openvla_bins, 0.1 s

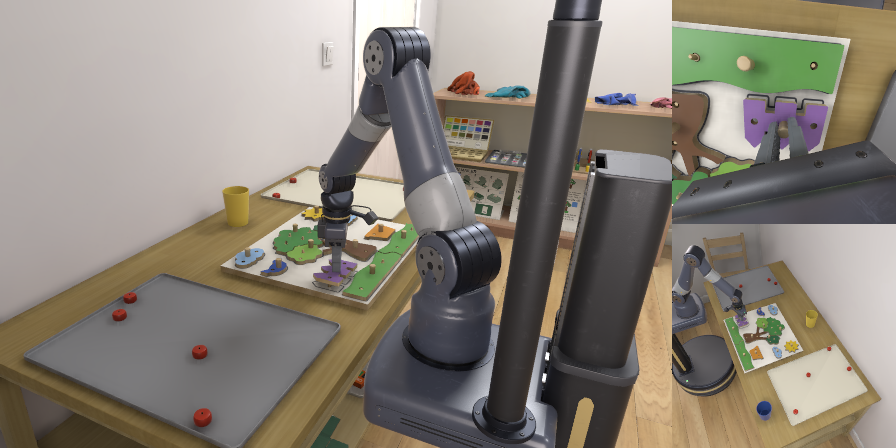R 2 100 1228, 0 92 39, -8 38 -92, 14. Base. Camera 1449, 1 -92 -39

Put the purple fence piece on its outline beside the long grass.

128 130 129 128 128 128 0 128 128 128
